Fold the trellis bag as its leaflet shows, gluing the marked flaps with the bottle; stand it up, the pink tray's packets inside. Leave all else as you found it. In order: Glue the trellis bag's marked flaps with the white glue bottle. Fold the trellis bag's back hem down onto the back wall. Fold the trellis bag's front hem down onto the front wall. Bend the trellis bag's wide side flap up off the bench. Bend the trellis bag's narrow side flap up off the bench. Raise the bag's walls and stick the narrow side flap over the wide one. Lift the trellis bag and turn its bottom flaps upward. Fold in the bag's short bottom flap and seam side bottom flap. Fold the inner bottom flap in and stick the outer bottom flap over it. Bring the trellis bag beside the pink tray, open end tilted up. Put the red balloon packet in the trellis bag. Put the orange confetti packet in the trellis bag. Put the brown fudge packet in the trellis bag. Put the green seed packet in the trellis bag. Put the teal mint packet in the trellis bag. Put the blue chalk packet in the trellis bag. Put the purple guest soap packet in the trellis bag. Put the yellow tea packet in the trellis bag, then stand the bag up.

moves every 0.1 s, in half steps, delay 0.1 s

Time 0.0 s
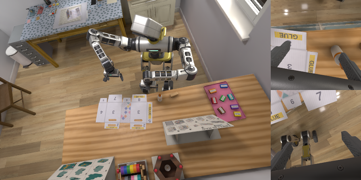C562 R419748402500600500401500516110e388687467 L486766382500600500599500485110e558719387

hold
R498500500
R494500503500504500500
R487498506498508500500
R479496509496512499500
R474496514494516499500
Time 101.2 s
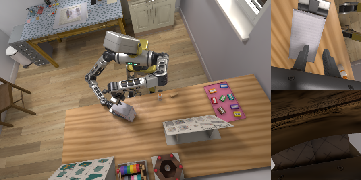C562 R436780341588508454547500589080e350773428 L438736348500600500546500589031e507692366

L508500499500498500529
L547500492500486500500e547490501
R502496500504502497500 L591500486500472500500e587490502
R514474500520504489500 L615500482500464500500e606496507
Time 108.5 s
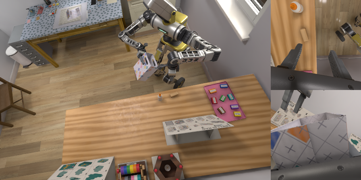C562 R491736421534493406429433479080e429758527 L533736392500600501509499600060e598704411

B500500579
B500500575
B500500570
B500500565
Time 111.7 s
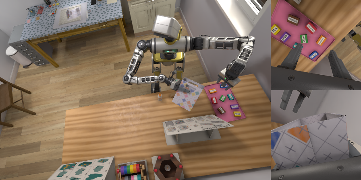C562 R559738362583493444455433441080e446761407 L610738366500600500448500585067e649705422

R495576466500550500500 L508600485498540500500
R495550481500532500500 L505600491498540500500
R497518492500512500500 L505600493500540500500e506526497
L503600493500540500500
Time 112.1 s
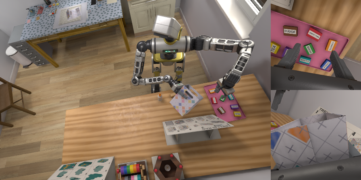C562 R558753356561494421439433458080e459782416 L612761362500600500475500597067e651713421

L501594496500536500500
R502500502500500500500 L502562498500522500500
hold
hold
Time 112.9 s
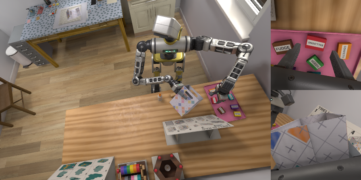C562 R558753355560494420438433459080e460782416 L612779360500600500499500600067e652719420

L502560500
L500546500498500500497
L500526500
L500510500500500500497
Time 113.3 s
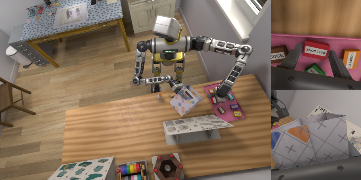C562 R558753355560494420438433459080e460782416 L612790360500600500499500600061e652722419

hold
L500498500500500500497
hold
L500500500500500500497
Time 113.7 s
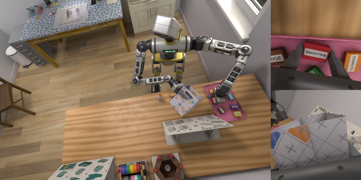C562 R558753355560494420438433459080e460782416 L612792360500600500499500600055e652722419

hold
L500500500500500500497
hold
L500494500
L500466500
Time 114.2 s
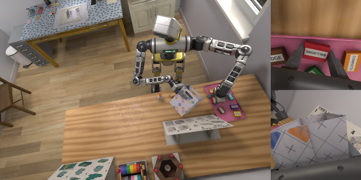C562 R558753355560494420438433459080e460782416 L613791360500600500499500600051e652722419

L500440500e501478508
L498450500
hold
hold
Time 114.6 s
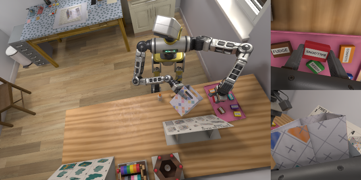C562 R558753356560494420438433459080e460782416 L612783360500600499499501600051e652719420

hold
L482450501496488513500
L464400502490474524500
L454378503486466529500
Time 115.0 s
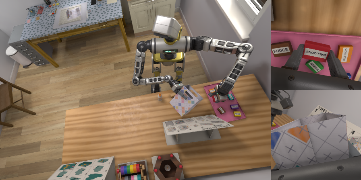C562 R558754355560494420438433459080e460782416 L611779360497600499496501600051e652719421

L452384502488466528500
L441394501490468528500e500476510
L428406505490468528500e497474507
L408422507491468530500e494478499
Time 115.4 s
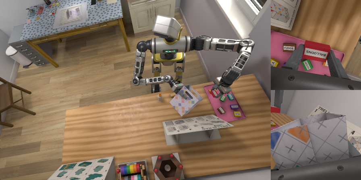C562 R558753355560494420438433459080e460782416 L600754361478597487471506595051e654715426

L394440509493470532500e488478490
L391464505497474529500e483478480
L400488498498478525500e480482475
L421522484498488514500e477490467
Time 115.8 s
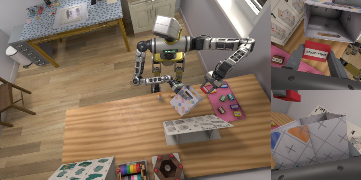C562 R558753355560494420438433459080e460782416 L579741363463589475450503587051e651710424

L439548475499496506500e474496462
L453558471
L461554472
L466548475
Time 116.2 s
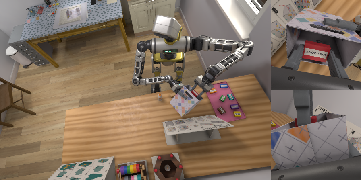C562 R558753355560494420438433459080e460782416 L565749358458587473445500584051e646708416

L470542478
L482524487
hold
L500500500
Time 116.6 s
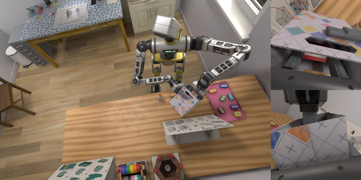C562 R558753355560494420438433459080e460782416 L559757354458587473445500584051e641709410

hold
L500500500500500500511
L500500502
hold
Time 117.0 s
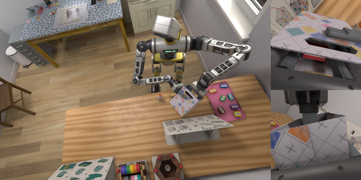C562 R558753355560494420438433459080e460782416 L559757354458587473445500584062e641709410

hold
L504494501
L523470515
L543442530
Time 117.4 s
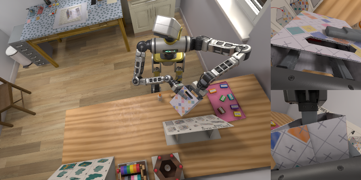C562 R558753355560494420438433459080e460782416 L560756355458587473445500584062e642709410

L557428538
L561438539500500498487
L573468541504506489500e532504550
L588500545507512481500e532516548
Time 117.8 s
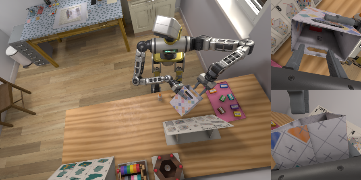C562 R558753355560494420438433459080e460782416 L572743362459587472445501584049e649709420

L599528547510516476500e532526548
L603546546512516472500
L598560543511518470500
L589572540514518471500
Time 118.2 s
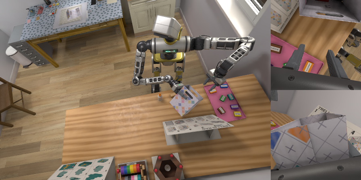C562 R558753355560494420438433459080e460782416 L592749372473594482455504589049e656714430

L579586536514518471500
L568596532514518471500
L559604529516518473500
L553600526514518475500
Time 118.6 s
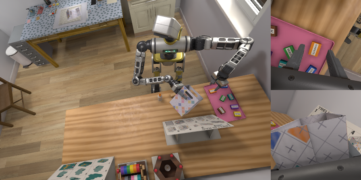C562 R558753355560494420438433459080e460782416 L608768379491599494468503595049e660722436

L533564515508512485500
L511522504503504493500
L500502500
hold
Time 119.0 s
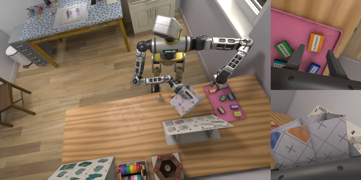C562 R558753355560494420438433459080e460782416 L614779382500600500475500597049e660725437

L500504500
L500530500
L500556500500500500497
L500560500
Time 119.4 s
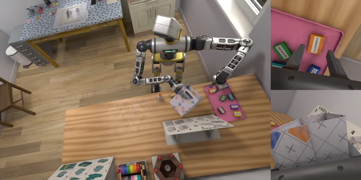C562 R558753355560494420438433459080e460782416 L614783382500600500475500597049e660726437

L500546500500502500497e500500498
L500524500
L500508500498500500497
hold
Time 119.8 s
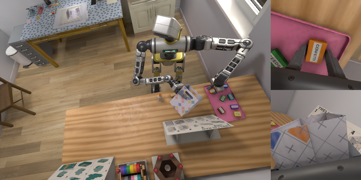C562 R558753355560494420438433459080e460782416 L614791382500600500476500597040e660726436

L500500500500500500497
hold
L500500500500500500497
hold
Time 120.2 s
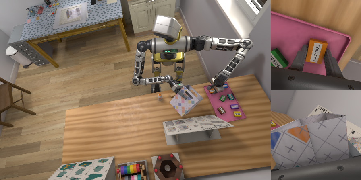C562 R558753355560494420438433459080e460782416 L614792382500600500476500597035e660726436

L500500500500500500497
hold
L500494500
L500464500
L500438500
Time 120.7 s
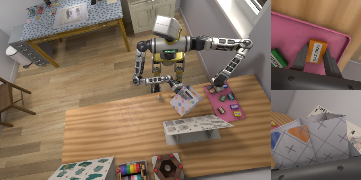C562 R558753355560494420438433459080e460782416 L614791382500600500476500597034e660726436

L500452500
L500482500
hold
hold
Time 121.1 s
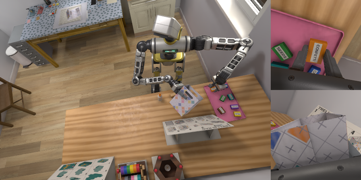C562 R558753355560494420438433459080e460782416 L614783382500600500476500597034e660725437

L477448496494492511500
L456396489489484522500
L443372487486482525500
L441378485488482524500e492468487
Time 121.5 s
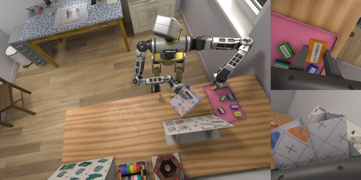C562 R558753355560494420438433459080e460782416 L610772381492600495470502596034e660724438

L428392483488482526500e489462482
L414406479488480528500e484456474
L397424476488482528500
L384442474488482528500
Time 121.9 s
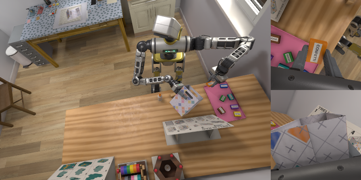C562 R558753355560494420438433459080e460782416 L595749377476596484457504590034e658716434

L378462471490484528500
L380480469492486526500e462460449
L404512467495492517500
L430542467497496507500
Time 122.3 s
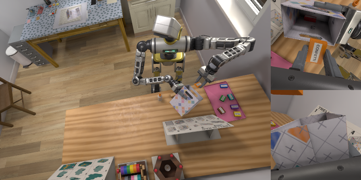C562 R558753355560494420438433459080e460782416 L570740371460588474446500584034e651707424

R500500500 L448560466
L455562469
L461556474
L468546477
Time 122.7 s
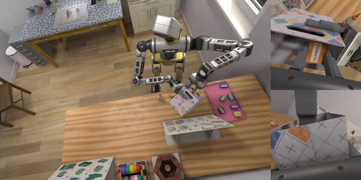C562 R558753355560494420438433459080e460782416 L557750365458587473445500583034e643706414

L482528487
hold
L500500500
hold
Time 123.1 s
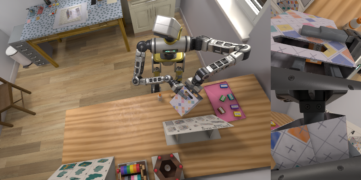C562 R558753355560494420438433459080e460782416 L552756362458587473445500583034e640707409

L500500500500500500511
L500500500
hold
hold
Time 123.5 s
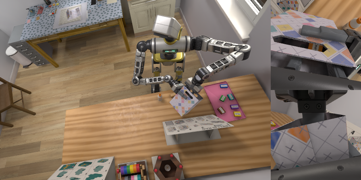C562 R558753355560494420438433459080e460782416 L552756362458587472445500583045e640707409

L505494503
L525468516
L545440529e534488547
L558428535
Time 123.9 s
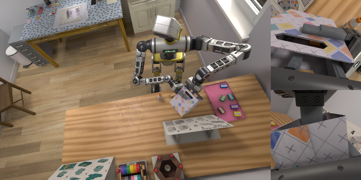C562 R558753355560494420438433459080e460782416 L554754363458587473445500583045e641707411

L561436529502502498518
L575466500505504491500
L593498471508504485500
L604522453511506480500
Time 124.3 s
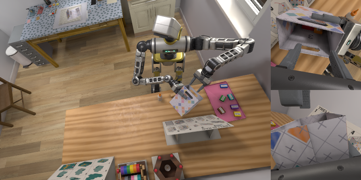C562 R558753356560494420438433459080e460782416 L568741367460588474446501584063e649707421

L607532445511508478500
L604540441511508478500e496506490
L602546443511506478500e492502485
L597554446511506478500
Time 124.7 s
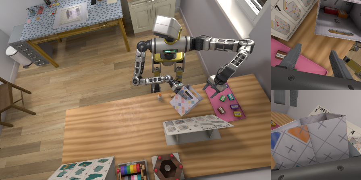C562 R558753355560494420438433459080e460782416 L587746358470594481450501586063e650710421

L589566451512508476500
L580582457512508476500
L573592460511508478500
L569600463511508478500
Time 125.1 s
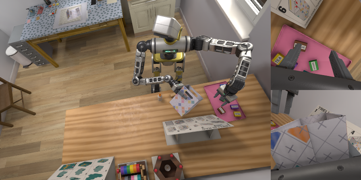C562 R558753355560494420438433459080e460782416 L609761346487599492455501590063e647712415

L562596468511508480500
L539562480506504487500
hold
hold
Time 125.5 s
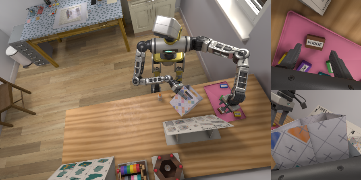C562 R558754355560494420438433459080e460782416 L621779340499600500460499592063e642718408

L498500500500500500500
hold
L500500500
hold
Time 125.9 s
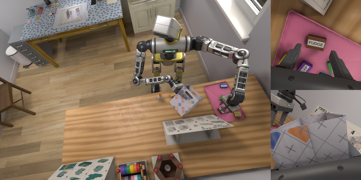C562 R558753355560494420438433459080e460782416 L621779339500600500460500592063e642718408

hold
L500530500e497502496
L498560500500498500497
L498564502
L500546502500500500497
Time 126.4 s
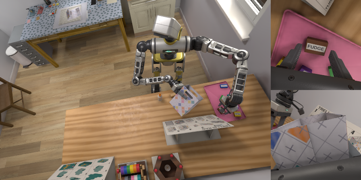C562 R558753355560494420438433459080e460782416 L621787340500600500459500591060e642719407

L500524500
L500508500500500500497
hold
L500500500500500500497
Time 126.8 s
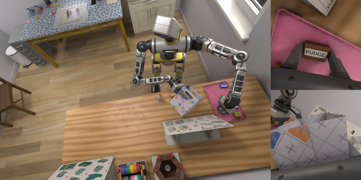C562 R558753355560494420438433459080e460782416 L621792340500600500460500591055e642721407

hold
L500500500500500500497
hold
L500500500500500500497
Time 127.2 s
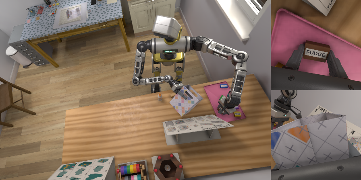C562 R558753355560494420438433459080e460782416 L621792340500600500460500591050e642721407

hold
L500494500
L500464500
L500438500
L500450500
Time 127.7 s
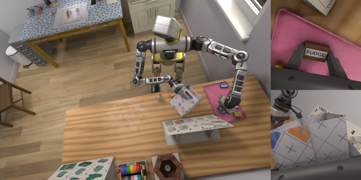C562 R558753355560494420438433459080e460782416 L621789340500600500460500591048e642720407

hold
hold
L500500500
L496492501498500500500
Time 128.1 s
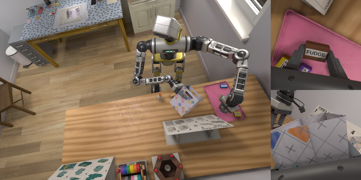C562 R558753355560494420438433459080e460782416 L621783340500600500460500591048e642718408

L479452507493496509500
L460410516489494518500
L449386522487492520500
L447390525487492520500e518470534
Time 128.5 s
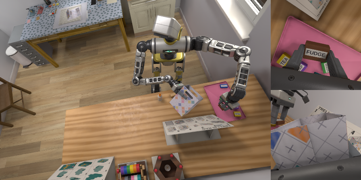C562 R558753356560494420438433459080e460782416 L615770342492599494457501590048e645716411

L440400528487492522500e515474532
L430412533487492522500e515482530
L419428541489492522500e515488528
L410442547490492524500
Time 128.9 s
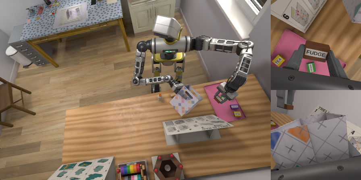C562 R558753355560494420438433459080e460782416 L602749348477596484451503587048e649711418

L399456551490494524500
L395468551489494522500
L399484542491494520500
L411502526492496515500
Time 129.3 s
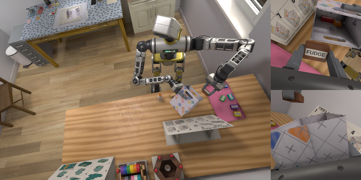C562 R558753355560494420438433459080e460782416 L581741359463590475446501584048e651709422

L427528501497498509500e482490477
L444548481499500504500e475490468
L455556471
L461554472
